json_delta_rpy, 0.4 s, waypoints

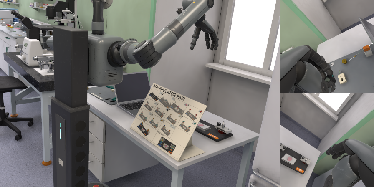R 338 -447 531, 0 0 -100, 98 -19 0, 96, tips 17 -13 122, 29 106 123, 6 107 125, -18 107 121. L 479 430 263, -1 0 -100, -97 -24 1, 13, tips 17 -31 123, 25 -60 124, 6 -60 124, -14 -42 56. Base. Camera -803 -1231 715, 66 68 -31, 73 -68 7

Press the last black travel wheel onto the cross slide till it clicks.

{"right": {"position": {"x": -0.1, "y": -0.1, "z": 0.2}, "thumb": {"thumb_x": 0.0, "thumb_y": 0.1, "thumb_z": 0.0}, "index": {"index_x": 0.0, "index_y": -0.1, "index_z": 0.0}, "middle": {"middle_x": 0.0, "middle_y": -0.1, "middle_z": 0.0}, "ring": {"ring_x": 0.0, "ring_y": -0.1, "ring_z": 0.0}}, "left": {"position": {"x": 9.2, "y": -10.0, "z": 13.9}, "rotation": {"roll": -0.2, "pitch": 0.0, "yaw": 0.4}, "grip": 0.00, "thumb": {"thumb_x": 3.1, "thumb_y": -21.6, "thumb_z": -7.4}, "index": {"index_x": -1.0, "index_y": 13.3, "index_z": -4.9}, "middle": {"middle_x": 0.0, "middle_y": 9.8, "middle_z": -5.0}, "ring": {"ring_x": 0.2, "ring_y": 0.8, "ring_z": 0.4}}}
